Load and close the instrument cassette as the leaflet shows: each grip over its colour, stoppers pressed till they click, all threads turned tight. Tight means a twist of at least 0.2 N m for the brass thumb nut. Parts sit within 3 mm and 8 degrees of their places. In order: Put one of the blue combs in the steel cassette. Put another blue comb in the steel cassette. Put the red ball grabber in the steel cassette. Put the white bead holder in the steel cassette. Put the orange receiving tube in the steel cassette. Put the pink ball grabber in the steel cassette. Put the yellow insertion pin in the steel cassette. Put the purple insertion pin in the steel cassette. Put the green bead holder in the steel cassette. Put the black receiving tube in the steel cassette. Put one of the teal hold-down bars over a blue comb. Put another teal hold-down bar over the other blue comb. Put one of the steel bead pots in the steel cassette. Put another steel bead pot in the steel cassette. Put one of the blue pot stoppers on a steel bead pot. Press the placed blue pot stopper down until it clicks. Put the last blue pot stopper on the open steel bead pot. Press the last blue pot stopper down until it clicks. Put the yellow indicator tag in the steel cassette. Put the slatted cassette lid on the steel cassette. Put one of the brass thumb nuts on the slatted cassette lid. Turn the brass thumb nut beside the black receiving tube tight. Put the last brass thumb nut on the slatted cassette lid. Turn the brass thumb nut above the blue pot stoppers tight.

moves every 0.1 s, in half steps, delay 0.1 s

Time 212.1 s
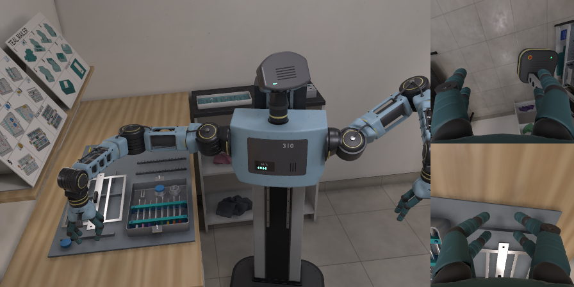C531 R380730498497600500402497479039t519472631i519527631m481528631r481472631e415682567 L642716489499600500401499517112t519566631i519434631m481434631r481566631e657652564

R390514499500520500500
R418512498502514492500
R454508500500508490500
hold
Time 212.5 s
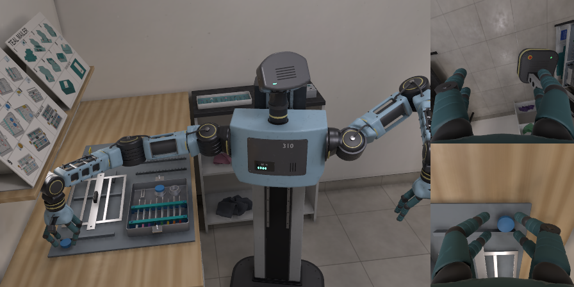C531 R361732497499600500400499490039t519472631i519527631m481528631r481472631e415687552 L642716489500600500401500517112t519566631i519434631m481434631r481566631e657652564

hold
hold
hold
hold
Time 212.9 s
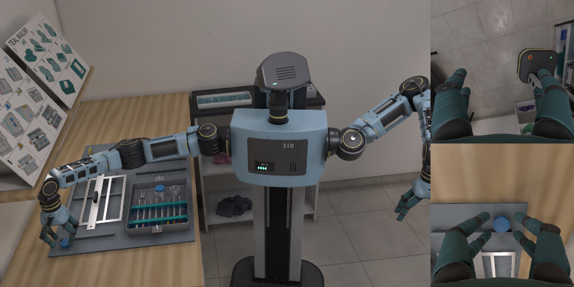C531 R361732498500600500400500491039t519472631i519527631m481528631r481472631e416687550 L642716489500600500401500517112t519566631i519434631m481434631r481566631e657652564

hold
hold
R503498501
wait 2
R504508499
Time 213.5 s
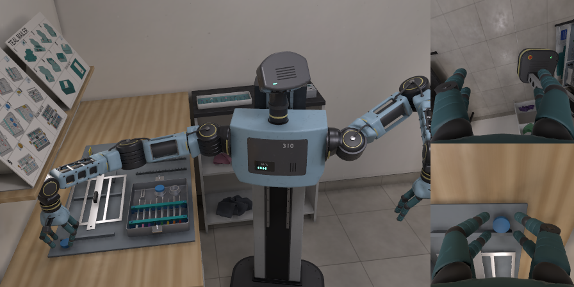C531 R361733497500600500400500491039t519472631i519527631m481528631r481472631e416687550 L642716489500600500401500517112t519566631i519434631m481434631r481566631e657652564

R506520501
R504528502
R504528502
R501520502
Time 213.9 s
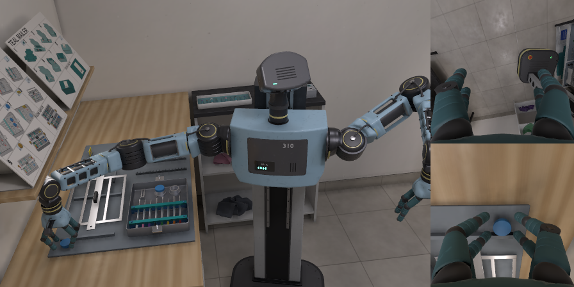C531 R361736497500600500400500491039t519472631i519527631m481528631r481472631e415688551 L642716489500600500401500517112t519566631i519434631m481434631r481566631e657652564

hold
hold
Rt500506500i500494500m500494500r500505500
hold
